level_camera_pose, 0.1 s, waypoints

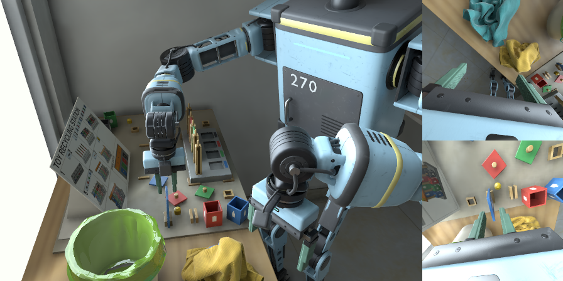R -124 624 724, 1 100 -1, 99 -1 17, 30. L 129 502 424, 0 100 0, -65 0 76, 110. Base. Camera 771, 0 54 84, 100 -1 0
R469656431501600499599499517030 L532626356500600500435500576110 B500500500

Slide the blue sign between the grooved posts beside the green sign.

R468665432500600500599500517030 B501500500
